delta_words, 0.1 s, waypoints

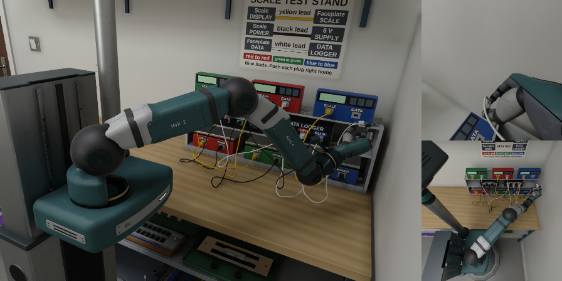R 492 289 917, 39 -51 77, 85 -11 -51, 4, tips 14 32 124, 16 58 125, 7 45 63. Base. Camera 584, 2 37 93, 100 -5 0

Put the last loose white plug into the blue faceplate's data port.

R right 30 down 10 away 50 tipaway 0 close 4t502515495i502487495m500500501 B500500500
